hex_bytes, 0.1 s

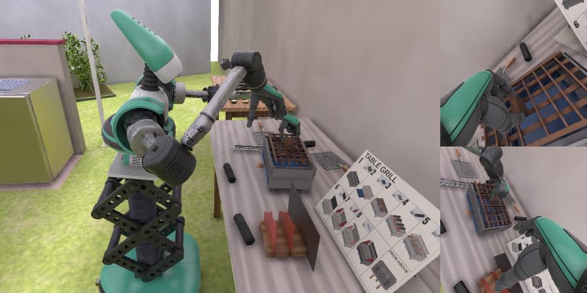R 142 325 836, 0 100 0, 76 -1 65, 96, tips 15 -12 123, 21 106 124, 4 106 125, -13 107 122, -28 104 102. L 313 522 1105, 0 100 0, -100 0 5, 18, tips 15 -24 124, 15 -70 125, 6 -44 63, -10 -42 56, -22 -41 51. Base. Camera 709, 1 45 89, 100 -2 0

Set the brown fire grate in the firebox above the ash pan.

80080080080080080000080080080080080080080080080080080080080080080080280181F800800800F83800800800800800800800800800800800800800800800800800800
